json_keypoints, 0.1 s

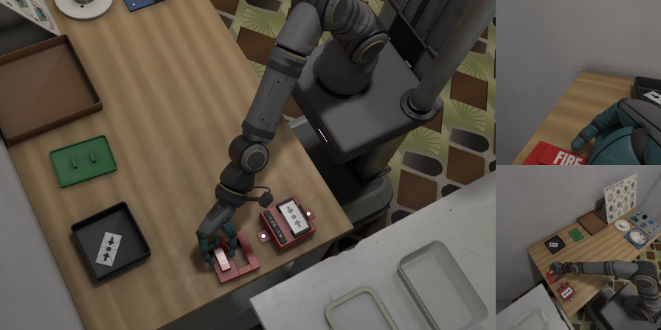R 556 292 30, 5 65 -76, 100 -8 0, 18, tips 12 18 104, 13 61 106, 5 37 62. Base. Camera 794 589 1232, -29 -34 -90, -87 48 10
{"arm": {"points": [550.5, 214.8, 121.1, 537.3, 293.7, 29.7, 575.4, 290.8, 29.7], "thumb": [12.3, 17.9, 104.3], "index": [12.6, 60.8, 105.6], "middle": [5.1, 36.6, 62.2]}, "base": [0.0, 0.0, 0.000]}

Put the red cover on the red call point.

{"arm": {"points": [550.1, 215.1, 119.4, 537.0, 294.0, 27.9, 575.1, 291.2, 28.0], "thumb": [13.0, 18.3, 104.1], "index": [12.5, 61.1, 105.6], "middle": [5.1, 36.6, 61.5]}, "base": [0.0, -0.1, 0.000]}
